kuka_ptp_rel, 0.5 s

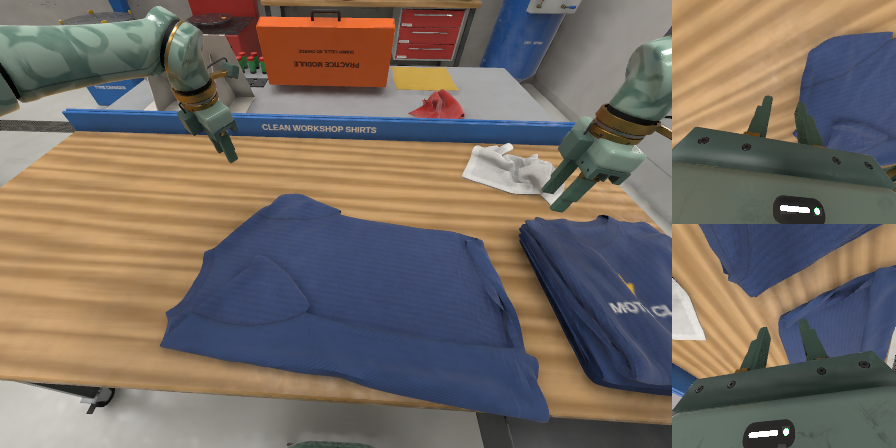R joints 112 57 -103 83 -112 106 92, 535 -374 1003, -2 8 -100, -98 18 4, 41. L joints 114 33 -112 68 -104 87 -34, 644 265 1003, 18 -1 -98, -64 -76 -11, 32. Torso joints 299. Base. Head 3 49. Camera 160 4 1332, 66 3 -75, 5 -100 0

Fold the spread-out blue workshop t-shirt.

R: PTP_REL {A1 -0.05, A2 -0.07, A3 -0.01, A4 -0.16, A5 0.03, A6 -0.02, A7 -0.08}
L: PTP_REL {A1 -0.06, A2 -0.10, A3 0.00, A4 -0.19, A5 0.03, A6 0.01, A7 -0.09}
SET_base({forward 5.7, left 0.0, turn_left -0.13})
